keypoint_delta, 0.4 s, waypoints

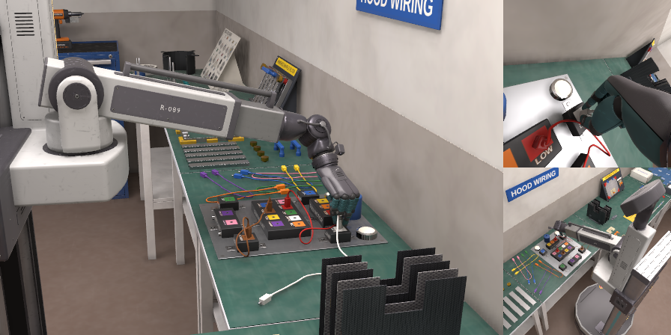R 220 627 1419, -8 100 -4, 62 2 -78, 0, tips 11 37 122, 17 57 121, 7 33 70, -8 29 64, -18 31 57. Base. Camera 678, 0 33 95, 100 0 0

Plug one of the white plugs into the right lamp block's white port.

R499507499501500500501500500t508530486i505471487m500500500r499500499l500500501 B500500500
